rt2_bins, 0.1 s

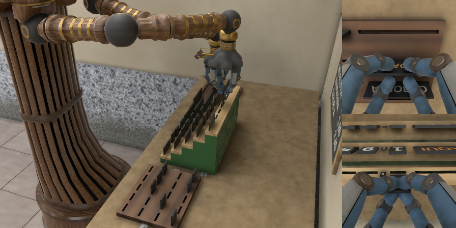R 817 -106 254, 0 0 -100, 77 64 0, 6, tips 0 -13 177, 12 -1 177, -2 13 176, -13 1 177. L 710 368 60, 7 -1 -100, -64 76 -5, 27, tips 0 24 179, 24 0 179, 0 -23 178, -24 0 179. Base. Camera 972 -1360 880, -25 82 -51, 96 29 -1

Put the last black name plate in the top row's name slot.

0 128 128 127 128 129 126 255 128 128 128 128 128 128 128 128 128 128 128 128 128 128 128 128 128 128 219 128 128 128 128 128 128 128 128 128 128 128 128 128 128 128
